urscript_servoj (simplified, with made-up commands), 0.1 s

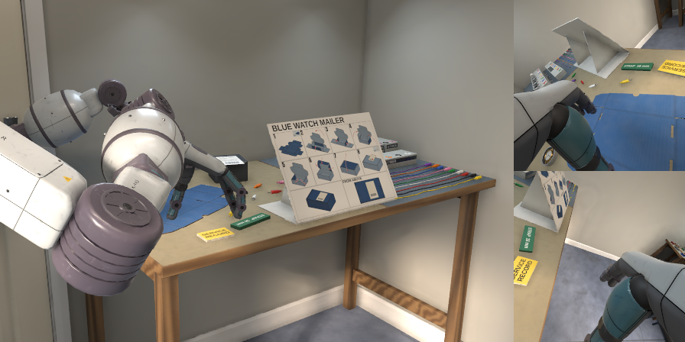R joints 68 22 -74 115 23 -98 77, 594 92 146, 0 0 -100, 100 0 0, 119, tips 21 -14 152, 30 130 154, 6 130 155. L joints 1 41 29 115 49 -78 -3, 510 569 126, 0 0 -100, -100 0 0, 84, tips 21 14 152, 22 -126 154, 8 -55 99. Torso joints 539. Base. Camera 443 -1063 557, 22 94 -26, 97 -22 1
right: servoj([1.1872, 0.3781, -1.2850, 2.0063, 0.4045, -1.7169, 1.3446])
right: rq_move(0)
right: set_thumb([0.021, -0.014, 0.152])
right: set_index([0.030, 0.130, 0.154])
right: set_middle([0.006, 0.130, 0.155])
left: servoj([0.0250, 0.7165, 0.5017, 2.0008, 0.8592, -1.3625, -0.0568])
left: rq_move(76)
left: set_thumb([0.021, 0.014, 0.152])
left: set_index([0.022, -0.126, 0.154])
left: set_middle([0.008, -0.055, 0.099])
set_torso([0.539])
set_base([0.000, 0.000, 0.0000])

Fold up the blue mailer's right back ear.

left: set_thumb([0.021, 0.013, 0.152])
left: set_index([0.022, -0.130, 0.153])
left: set_middle([0.008, -0.054, 0.093])
